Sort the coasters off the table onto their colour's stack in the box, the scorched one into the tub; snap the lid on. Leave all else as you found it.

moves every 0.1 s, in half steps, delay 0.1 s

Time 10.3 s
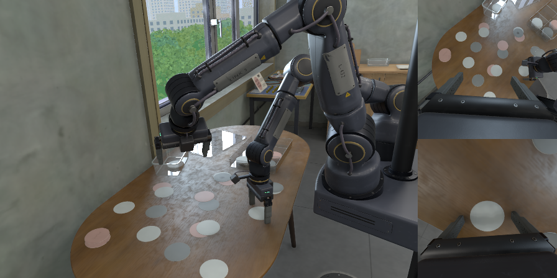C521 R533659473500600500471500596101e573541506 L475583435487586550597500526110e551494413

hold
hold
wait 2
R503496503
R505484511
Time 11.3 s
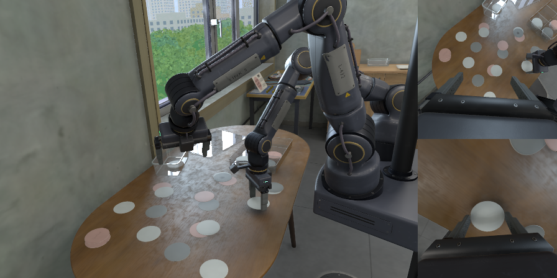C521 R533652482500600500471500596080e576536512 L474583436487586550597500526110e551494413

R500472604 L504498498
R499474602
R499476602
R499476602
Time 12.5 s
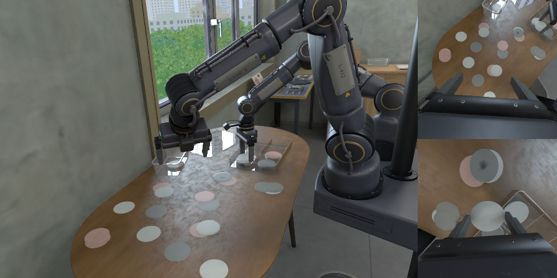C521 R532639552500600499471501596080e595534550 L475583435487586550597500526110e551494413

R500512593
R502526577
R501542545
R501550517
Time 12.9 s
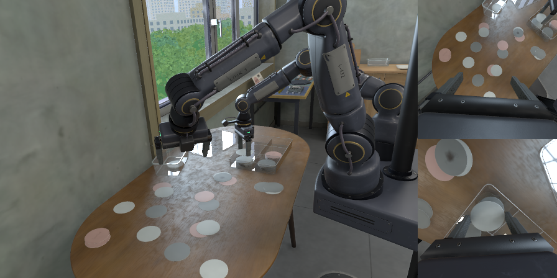C521 R532644570500600499471501596080e597542558 L475583435487586550597500526110e551494413

R502542504
R503528501503500501508
R502512499e500514504
Re502510506
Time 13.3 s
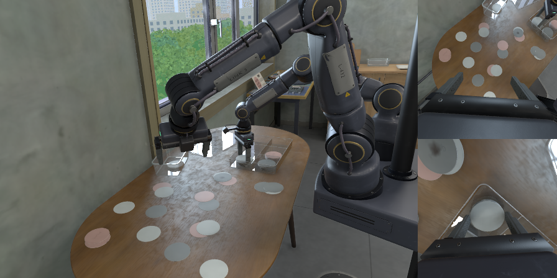C521 R532652572500600500471500596080e595549558 L475583435487586550597500526110e551494413

hold
hold
hold
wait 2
R503482501
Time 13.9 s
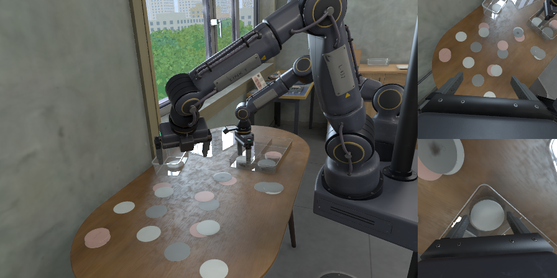C521 R532652571500600500471500596088e596549559 L475583435487586550597500526110e551494412

R504464498
R506448489
R512444476500500500522
R523458445
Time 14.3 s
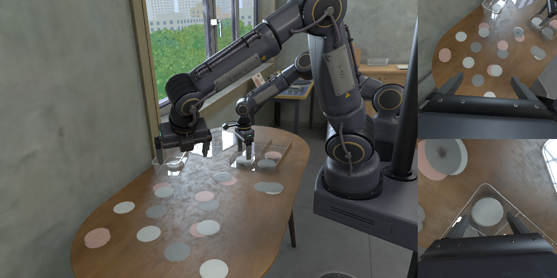C521 R532645570500600500471500596088e598544559 L475583435487586550597500526110e551494412

R534474416
R540488403
R542496398
R543500395
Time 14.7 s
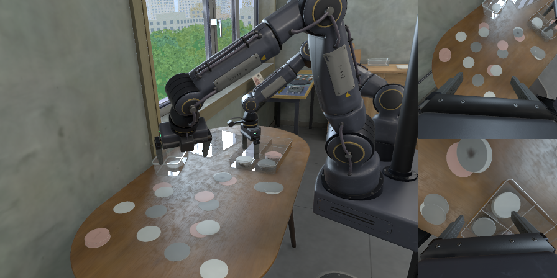C521 R538639555500600501471499596110e600532554 L475583435487586550597500526110e551494412

R544502397
R541508396
R540516399
R538530408
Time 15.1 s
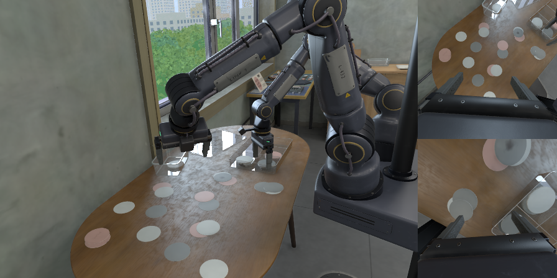C521 R547640531500600501471499596110e598524544 L475583435487586550597500526110e551494413

R533544423 L503498501
R522546450
R513538473498500501500
R507522491
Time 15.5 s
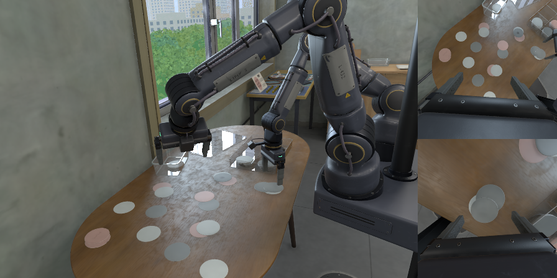C521 R553649515500600501471499596110e591524534 L474583435487586550597500526110e551494413

hold
R502498499
hold
hold
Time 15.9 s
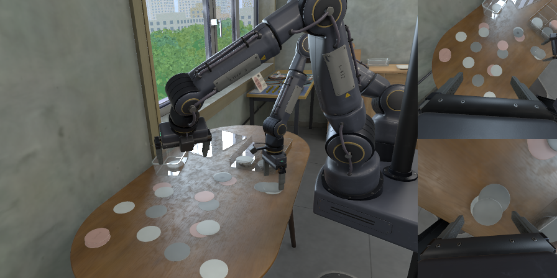C521 R554652514500600500471500596110e589526533 L475583435487586550597500525110e551494413

hold
R503498501500500500484
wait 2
R502500499
hold
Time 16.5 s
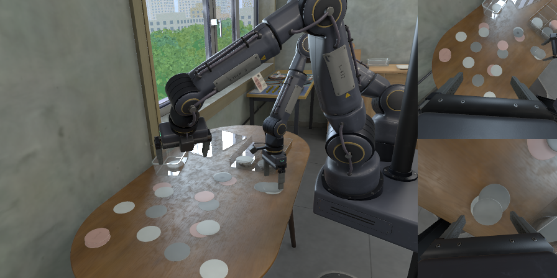C521 R554651514500600500471500596096e589526533 L475583435487586550597500526110e551494413

hold
R503506501
R503520501
R503526501
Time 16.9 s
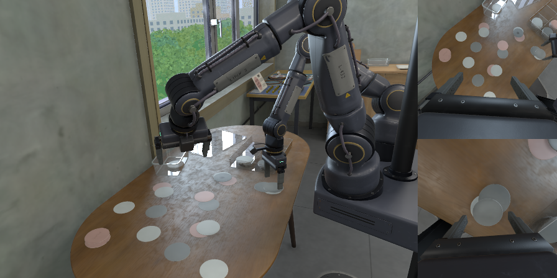C521 R554653514500600500471500596094e589526533 L475583435487586550597500526110e551494413

R504524500
R503518501
R503512501
R502508499
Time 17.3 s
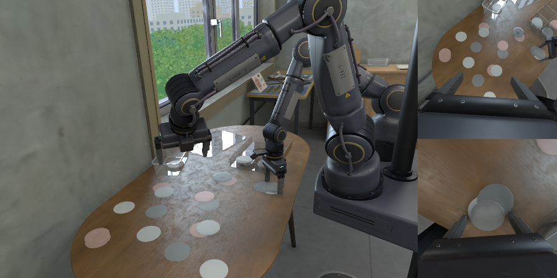C521 R554658514500600500471500596094e586530532 L475583435487586550597500526110e551494413

R502506499
R502506499
hold
R502506499497498499485
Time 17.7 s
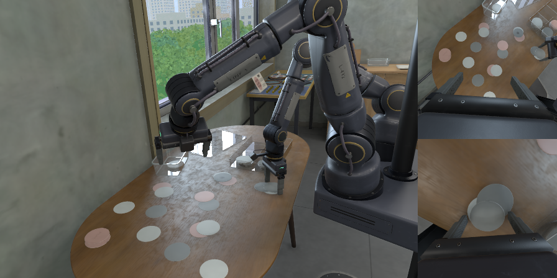C521 R554658514500600501471499596093e585530531 L475583435487586550597500526110e551494413

hold
hold
hold
R503506497
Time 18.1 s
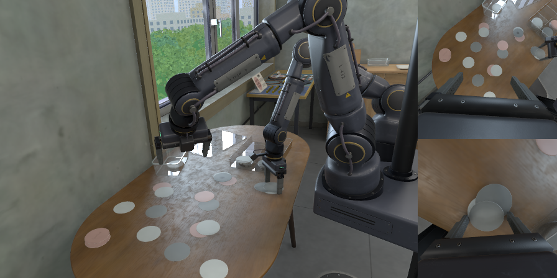C521 R554658514499600501471499596082e585530531 L475583435487586550597500526110e551495413

R504506498497500499500
hold
hold
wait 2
R504498500
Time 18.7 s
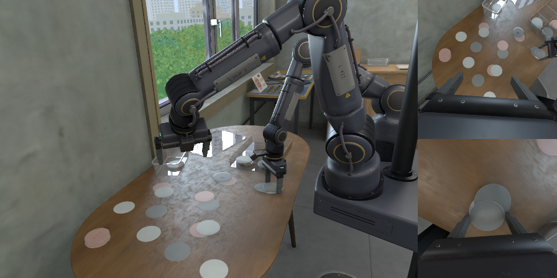C521 R554658514499600501471499596081e585530531 L475583435487586550597500526110e551495413

R504486500
R502468499497500499497
R504454498
R504458500
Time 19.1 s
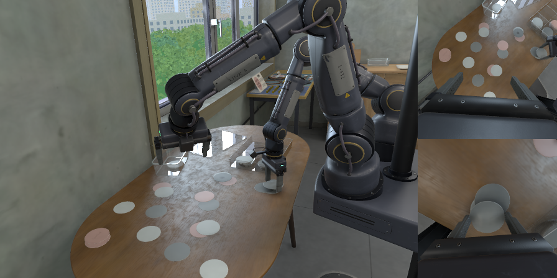C521 R554655514500600500471500596079e587528532 L474583435487586550597500526110e551495413

R502468499500500500496
R502482499
R502494499500500500503
hold
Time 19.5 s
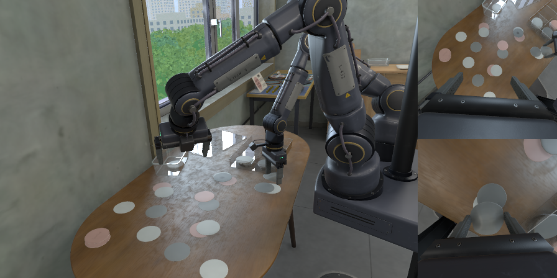C521 R554648514500600500471500596075e591523533 L475583435487586550597500526110e551494413

hold
R503498501
hold
hold
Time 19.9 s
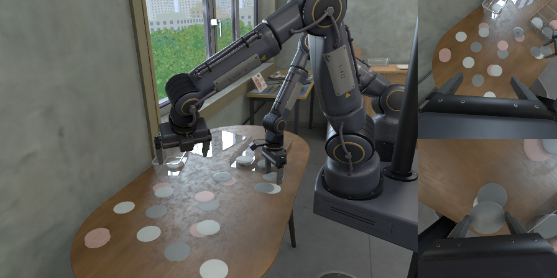C521 R554648514500600500471500596078e591523534 L475583435487586550597500526110e551494413

hold
R504488514e510498520
R504476531
R504468557
